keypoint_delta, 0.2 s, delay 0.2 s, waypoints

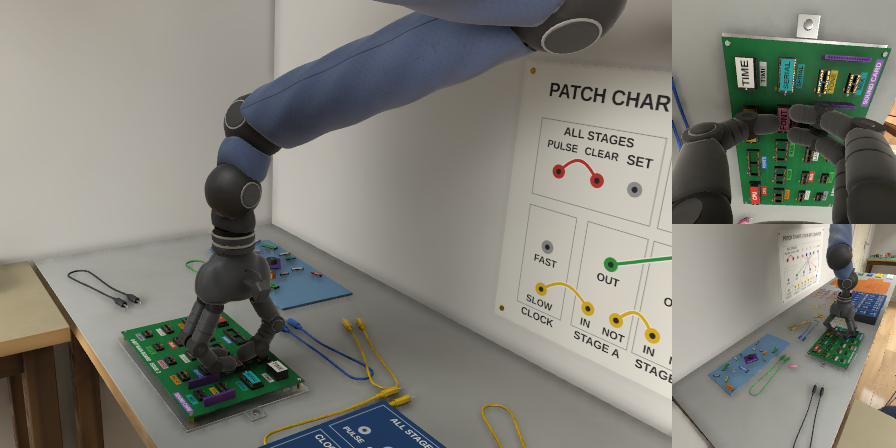R -130 483 842, 0 100 0, -82 0 -57, 10, tips 0 -17 157, 15 15 158, -15 15 158. Camera 507, 1 30 95, 100 -4 0

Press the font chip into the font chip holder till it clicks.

R501497500502501502495501497t500500499i500500499m500500499
